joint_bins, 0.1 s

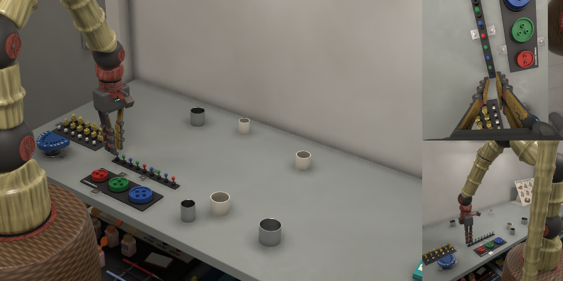R joints -14 3 43 101 0 33 -65, 479 109 55, -1 0 -100, -98 20 1, 17. Torso joints 228. Base. Camera -763 -1096 1063, 71 50 -50, 58 -82 0

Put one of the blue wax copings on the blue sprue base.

128 129 129 127 128 127 128 33 128 128 128 128
